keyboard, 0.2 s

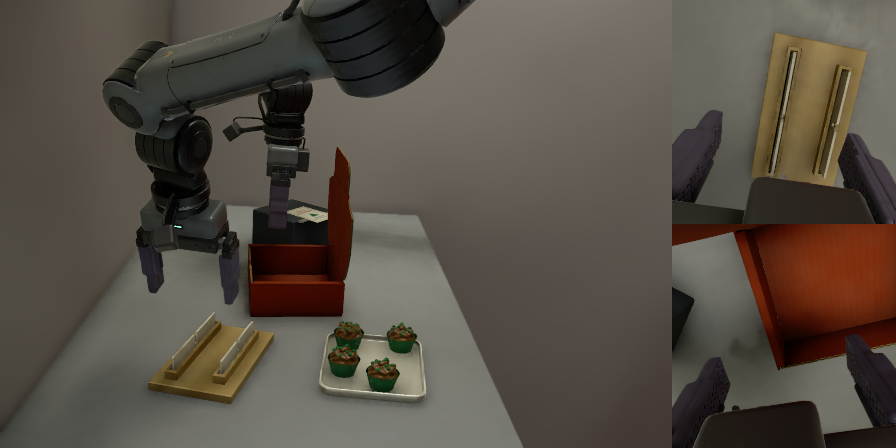R -80 352 1155, -4 100 -2, 9 -1 -100, 94. L -164 364 843, 5 97 25, 98 0 -21, 94. Base. Camera 475, 2 30 95, 100 -6 0

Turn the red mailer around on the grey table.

R> d5 w12 i1 q2 l2
